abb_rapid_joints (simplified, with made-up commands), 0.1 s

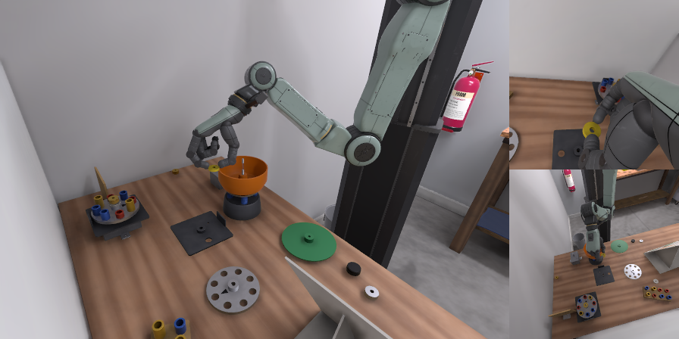R joints 55 4 124 19 -91 5, 438 -322 1063, 24 20 -95, 68 -73 1, 10, tips 23 35 129, 24 75 131, 8 53 79, -13 50 69. Torso joints 783. Base. Camera 885 104 1401, -73 -49 -48, -57 82 3
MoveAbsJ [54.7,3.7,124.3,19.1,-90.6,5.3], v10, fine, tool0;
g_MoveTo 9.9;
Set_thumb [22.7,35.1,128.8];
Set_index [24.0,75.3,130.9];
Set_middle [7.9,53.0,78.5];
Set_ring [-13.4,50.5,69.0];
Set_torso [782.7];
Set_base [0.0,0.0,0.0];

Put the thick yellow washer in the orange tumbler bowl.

MoveAbsJ [62.9,1.6,127.6,25.7,-95.8,-2.8], v400, fine, tool0;
g_MoveTo 0.0;
Set_thumb [22.7,37.6,127.8];
Set_index [24.7,71.2,129.1];
Set_middle [7.8,53.0,78.4];
Set_ring [-13.4,50.5,68.9];
Set_base [-0.2,0.0,0.0];
